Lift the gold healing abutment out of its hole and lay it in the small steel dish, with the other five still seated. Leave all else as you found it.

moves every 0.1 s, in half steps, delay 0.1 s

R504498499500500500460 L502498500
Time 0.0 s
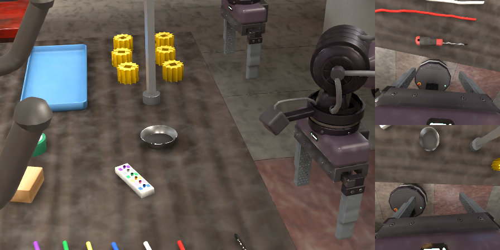C530 R527628526500600500470500595110e589530555 L548631418500600500470500595110e635577391

R496498491500506500460 L502496500
R485498478500514500460 L502492500
R472496465500522500500 L502490498
R460496455500530500500 L504490497
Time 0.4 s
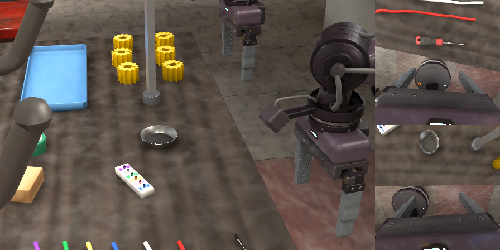C530 R524628523500600500477500597106e588532553 L548630418500600500470500595110e635576391

R457498448500536500460 L504490497
R456498446502536502460e455524450 L502490500
R457496448502536502460e453514450 L502490500
R457496450500536500464e451506449 L504488499
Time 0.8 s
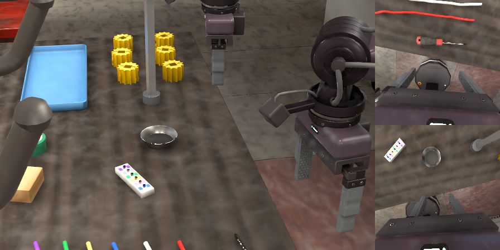C530 R514628512500600500504500600049e580539543 L547628418500600500470500595110e635576391

R459498449500536500500e452506446 L504490499
R455496448500536502500 L502490500
R457496448500536502500 L502488498
R457496448500536500500 L502488498
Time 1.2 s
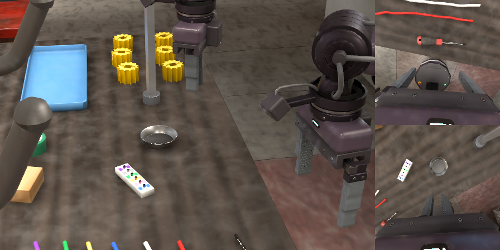C530 R504628501500600500532500595020e570541532 L548626418500600500470500595110e635577391

R457496448500534500500 L504490499
R457496448500534502500 L504490499
R457496448500536502500 L504490499
R457496448500536502500 L502490500
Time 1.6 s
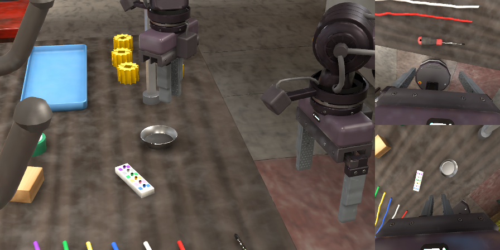C530 R493627489500600500557500582020e561541517 L548624418500600500470500595110e635577391

R457496450500534502500 L502490500
R458496453500534502500e466460395 L502490498
R465494458500530502500e473454399 L504490497
R479496466500522500500e486464429 L504490499
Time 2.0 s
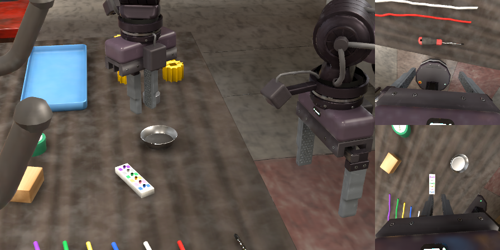C530 R482627478500600500577500564020e553535497 L547622418500600500470500595110e634576391

R491498475502516500500e495484466 L504492499
hold
R504498501
L502498500
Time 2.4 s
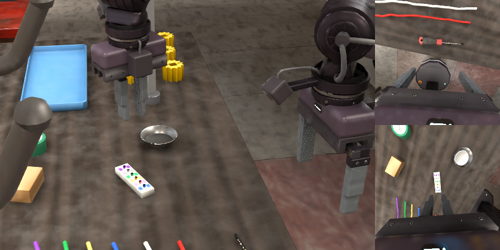C530 R479627474500600501582499557020e551530488 L548621418500600500470500595110e634576391

hold
hold
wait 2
L505498497
hold
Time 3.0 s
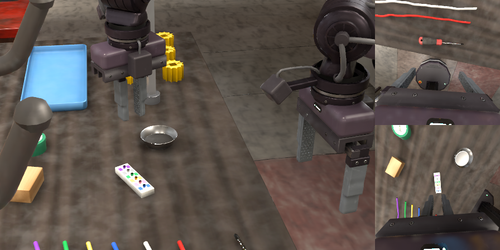C530 R479627474500600501582500557020e552531488 L548621418500600500470500595110e634576391

hold
hold
R508500498 L504502499
R508512498e500516498 L504514499e493516497
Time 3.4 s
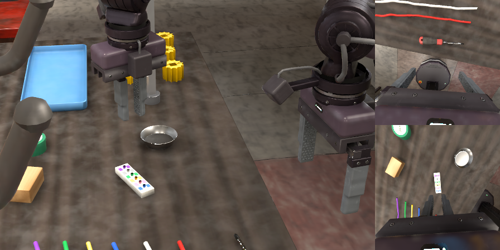C530 R479627474500600501582500557020e552531488 L548621417500600500470500595110e634576391

R508528498e500534498 L504532499e493534497
R506540501e500544500 L502544498e494542501
R506548499e502546498 L500550498e496540503
R508544500e502542498 L502544500e496538503
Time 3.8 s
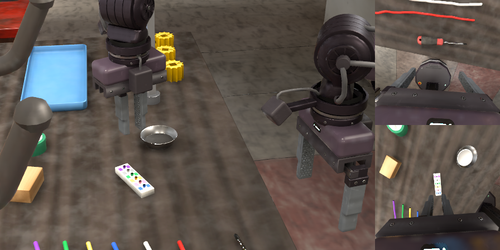C530 R479636474500600500582500557020e552537488 L548629417500600500470500595110e634583391

R508536498e500540500 L504540501e496538501
R506530499e500540500 L504536499e494538501
R508534500e500540500 L502538498e494538501
R506534501e500540500 L502536498e495538503
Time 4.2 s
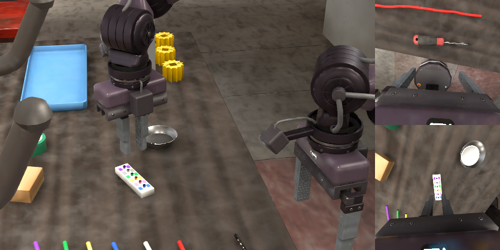C530 R479645474500600501582500557020e552546488 L548639417500600500470500595110e635592391

R508534498e500540500 L502536500e495538503
R508524498e498534500 L502528500e494538501
R506510499e498520500 L502512500e494524501
R506498501
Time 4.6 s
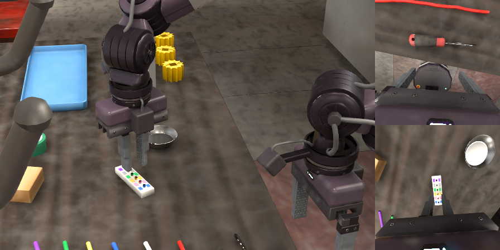C530 R479652474500600501582500557020e552555488 L548646417500600500470500595110e634600391

hold
L504500499
hold
hold
R510508498
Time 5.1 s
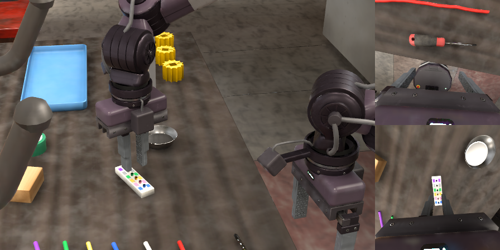C530 R479652474500600501582500557020e552556488 L548646417500600500470500595110e634601391

R512522500498500500500e509524506
R512524500e512528508
R509518502e509520502
R506510499e506514499
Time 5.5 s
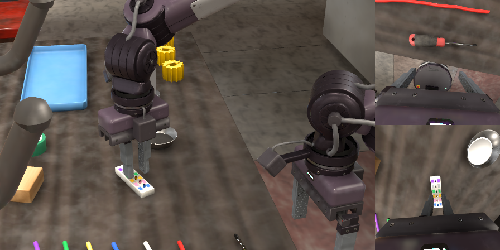C530 R480657474500600500582500557020e553559489 L548646417500600500470500595110e634601391

R508504498e504512501
R506500499e502506500
hold
hold
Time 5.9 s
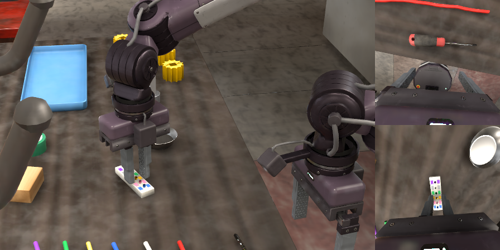C530 R480659474500600500582500557020e554562489 L548646417500600500470500595110e634602391

hold
hold
R508494500500500500480
hold
R506496499
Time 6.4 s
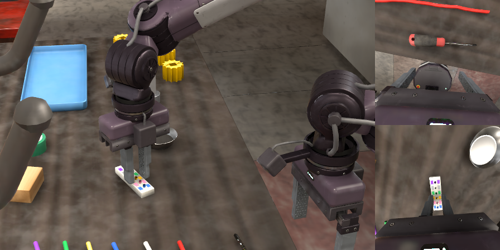C530 R480659474500600500582500557020e554562490 L548646417500600500470500595110e634602391

R506496499
hold
hold
hold
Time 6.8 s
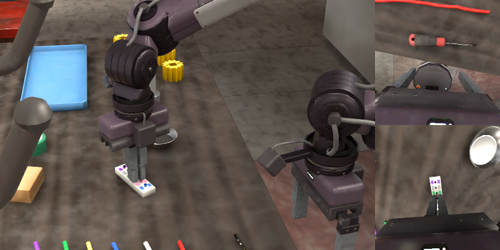C530 R480659474500600500582500557004e554562489 L548646417500600500470500595110e634602391

hold
hold
R506488499e503506504
R506478501500500502500e507512513
R507466507505500505500e513524524
